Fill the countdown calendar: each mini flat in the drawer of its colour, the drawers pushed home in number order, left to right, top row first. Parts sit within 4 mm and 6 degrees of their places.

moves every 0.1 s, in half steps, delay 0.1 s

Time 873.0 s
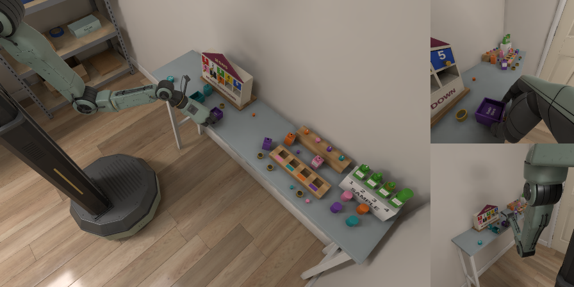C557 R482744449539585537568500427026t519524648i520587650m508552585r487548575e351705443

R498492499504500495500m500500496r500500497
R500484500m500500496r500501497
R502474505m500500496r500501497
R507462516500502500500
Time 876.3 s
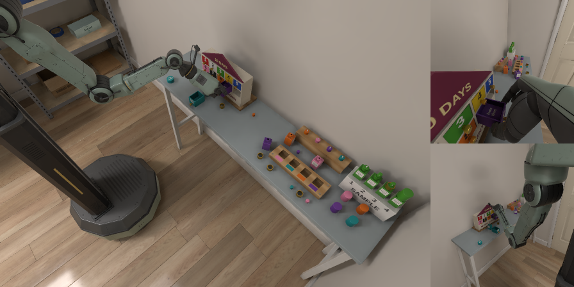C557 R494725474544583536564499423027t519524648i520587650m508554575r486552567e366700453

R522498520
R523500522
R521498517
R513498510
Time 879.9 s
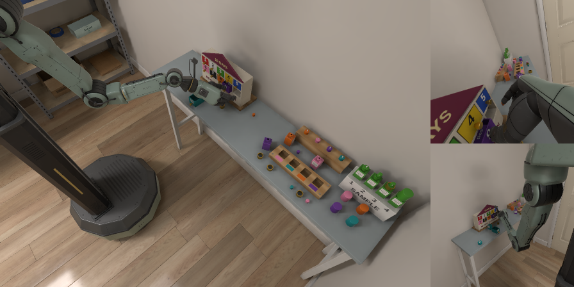C557 R504725469568556547557500418039t519516649i520596650m508553589r487548579e361702449

R513500512
R512500509
R508500507
R505500504
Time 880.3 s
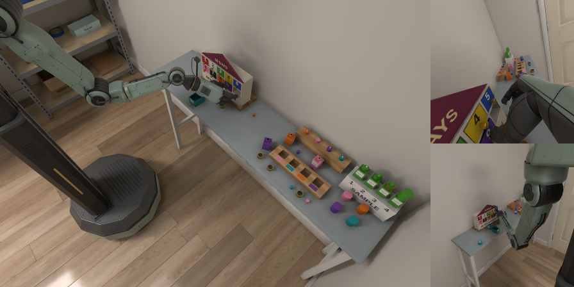C557 R506725471568556547556500417039t519516649i520596650m508553589r487548579e364701450

hold
hold
R491496496t501502500i500498500
R480494492499500502500t501505500i500495500
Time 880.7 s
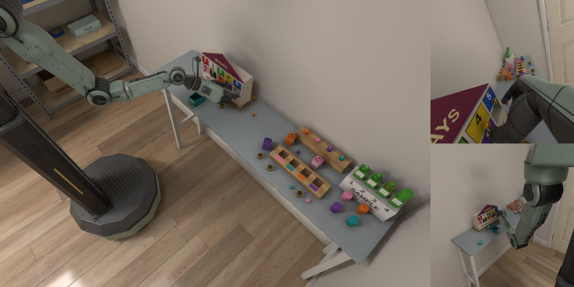C557 R507725472568556547556500417039t519516649i520596650m508553589r487548579e365700450

R456496497497498503500t500504500i500496500
R435498511496498505500t500501500i500499500
R422506533494498509500i500499500
R416512553491498512500t500505499i500493499m500500499r500500499
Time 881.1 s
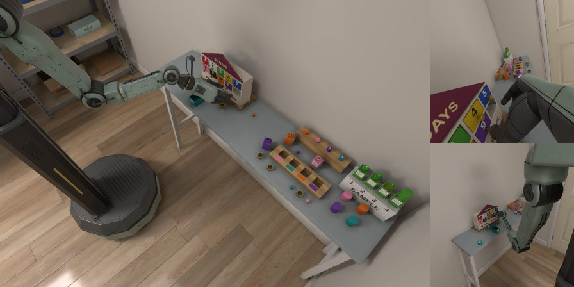C557 R498724472567558546557500418033t519520649i520592650m508553589r487548580e357703449

R415516563488498513500t500501500i500499500m500500501r500500501
R415516563490498513500t500503500i500498500m499500500r500500501
R413516560490496513500t500499500i500503500m500500501r500500501
R410514557490496513500
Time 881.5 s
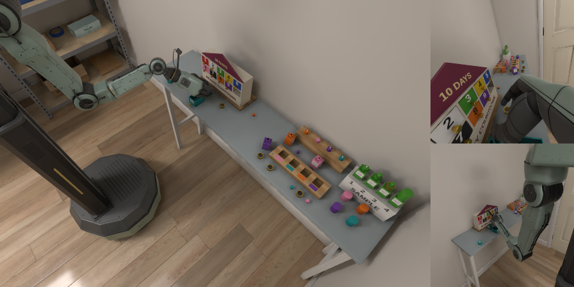C557 R477728485560568542558499419030t519522649i520589650m508553589r487548580e343706450

R409512554493496512500t500499500
R409512556493494512500
R408512553490494513500
R408508553490494513500
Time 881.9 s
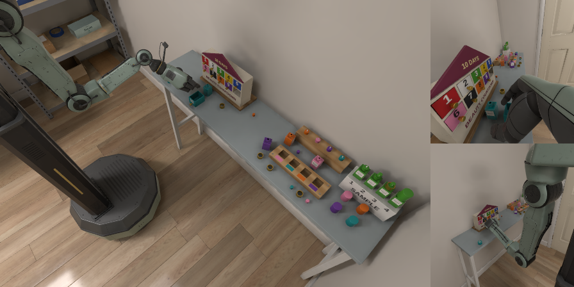C557 R456731497552576539561499421032t519521648i520591650m508553590r487548580e335708449

R408504553492494514500
R408504553492494514500
R413502549493494512500
R421502546494494510500
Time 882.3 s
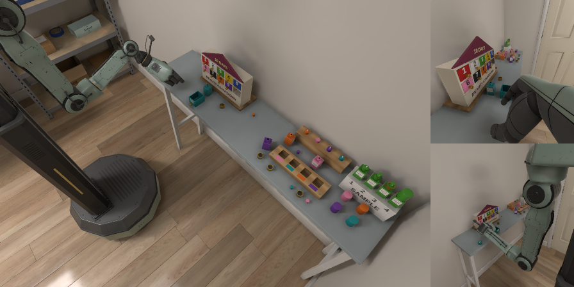C557 R438732506545582535563499422032t519521648i520591650m508553590r487548580e332708448

R436510537494496509500
R450516527495496507500
R472520517498496506500
R488518508
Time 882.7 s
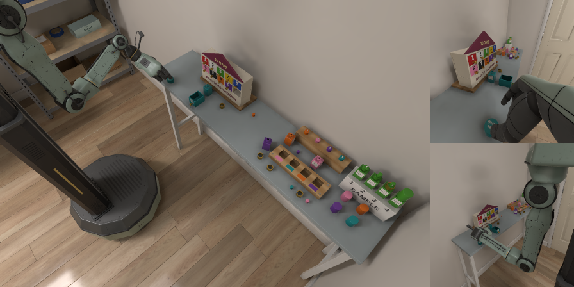C557 R423734514539586533565499424032t519521648i520591650m508553590r487548580e330708448

hold
R499502502
hold
hold
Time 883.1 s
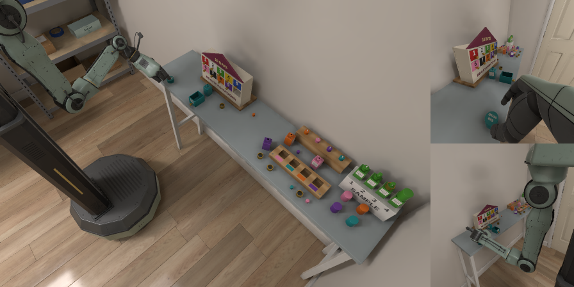C557 R422736515538586533566500425032t519521648i520591650m508553590r487548580e330708447

R501500498
hold
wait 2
R504506506
R513512512
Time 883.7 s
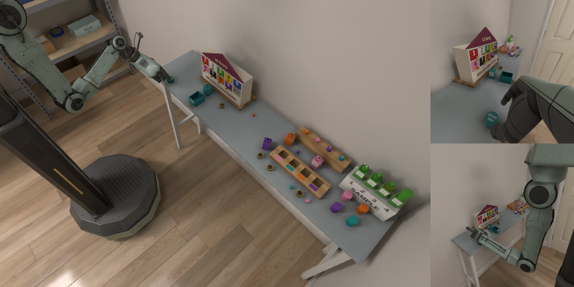C557 R422736515538586533566500425032t519521648i520591650m508553590r487548580e330708447

R519522516
R520532519
R514534512
R505530504
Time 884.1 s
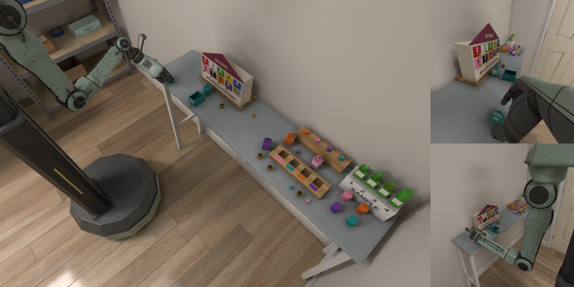C557 R425741519538586533566500425032t519521648i520591650m508553590r487548580e332708450

R502520501
R500514500
hold
hold
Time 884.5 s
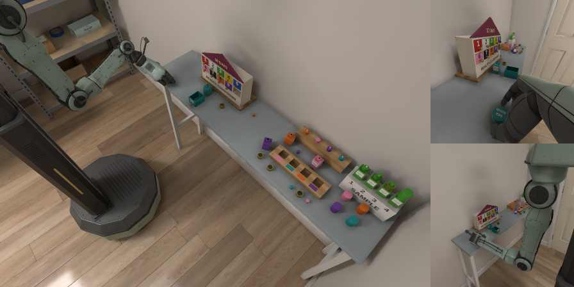C557 R426746519538586533566500425032t519521648i520591650m508553590r487548580e332708451

hold
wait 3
R499500497
hold
hold
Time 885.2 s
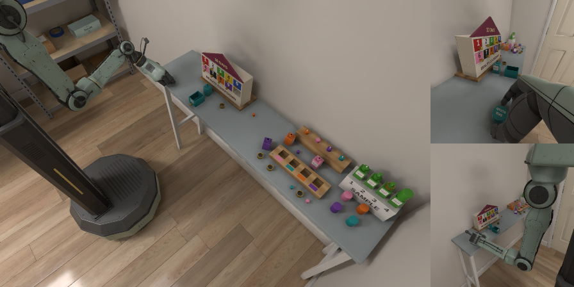C557 R426746519538586533566500425032t519521648i520591650m508553590r487548580e332708450

hold
Rt500503500i500497500
Rt500505500i500496500
hold
Rt500504500i500496500
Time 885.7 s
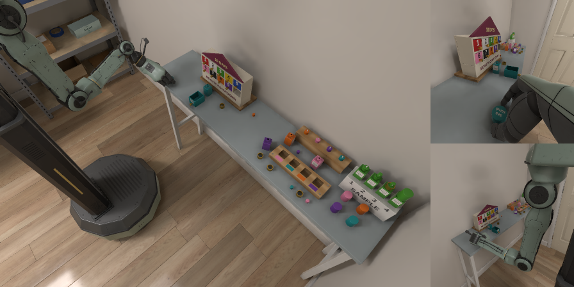C557 R426746519538586533566500425028t520523648i520589650m508553590r487548580e332708450

Rt500503500i500496500
Rt500503500
Rt500503500i500496500
Rt500504500i500496500
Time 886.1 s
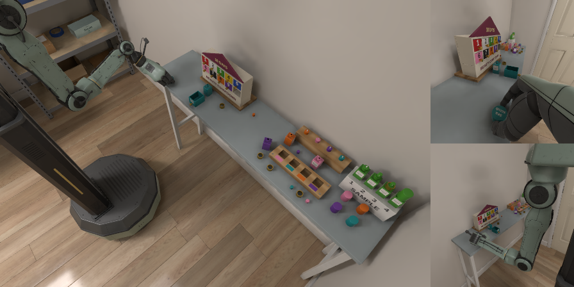C557 R426746519538586533566500425022t520528649i520584650m508553590r487548580e332708450

Rt499500500i500499500
Rt500503499i500498499m500500499r500500499
Rt501507499i501494499m500500496r500500497
Rt501510498i501491498r500500496
R500494500m500500496
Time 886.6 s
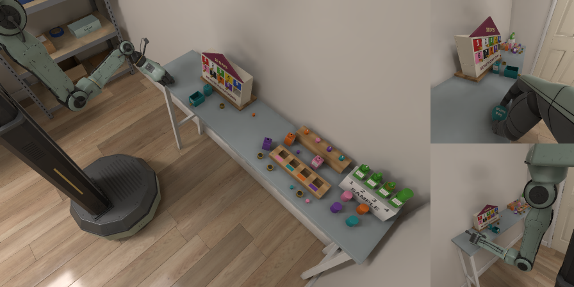C557 R426746519538586533566500425019t520529648i520583650m508553587r487549578e332708450

R500484500t500509498i501490498m500500496r500500496
R507472494m500500496
R518460481m500500496r500500497
R537462461m500500496r500501497
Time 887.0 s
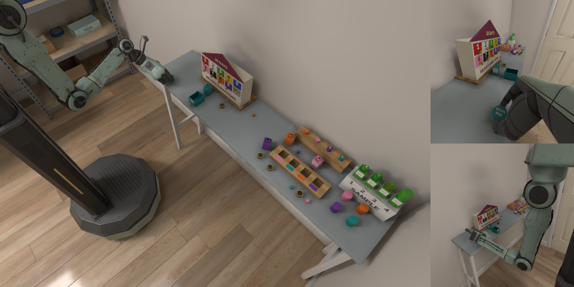C557 R427742518538586533566500425019t519530648i520582650m508553582r487549574e332708450

R557476439
R567488425497502501500t501509498m500500497r500501497
R568488422m500501497r500501497
R569482424
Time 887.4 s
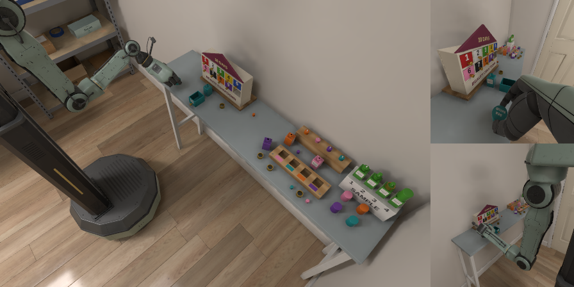C557 R441737502537587532566500425019t519530648i520582650m508553578r487550570e334708449

R567480424501500498500
R565476425m500500499r500502498
R560472431
R553478444501500498500
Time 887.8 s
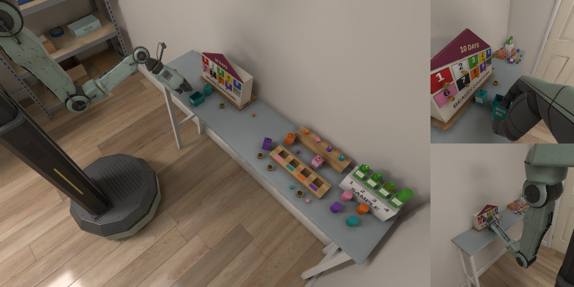C557 R454732488537587533566501425019t520530648i520582650m509554576r486552568e337707448

R542490454
R528502468
R512512486
R501514496498500499500
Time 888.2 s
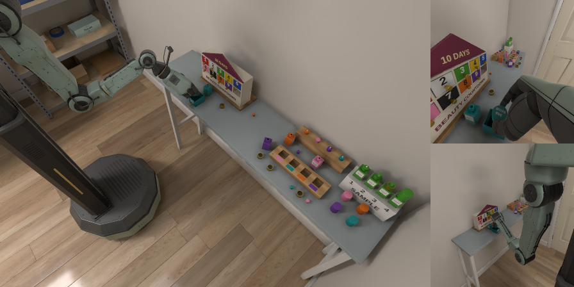C557 R462731479537587534567501425019t520530648i520582650m509554576r486552567e341707448

hold
hold
hold
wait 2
R503502503
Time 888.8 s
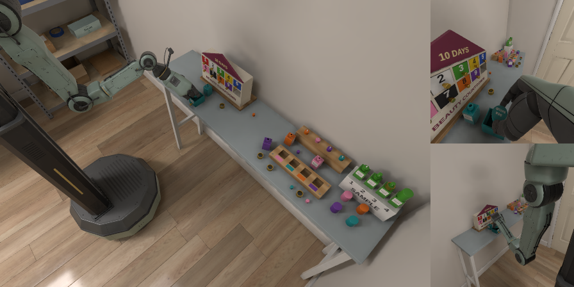C557 R462732479537587533567500425019t520530648i520582650m509554576r486552567e341707448

R507506505
R509508506
R507510505
R505508504
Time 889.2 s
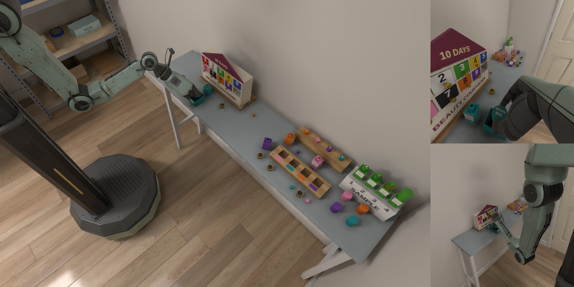C557 R463734480537587533567500425019t520530648i520582650m509554576r486552567e342707449

R501508503
R500512500
R498516499
R500514500
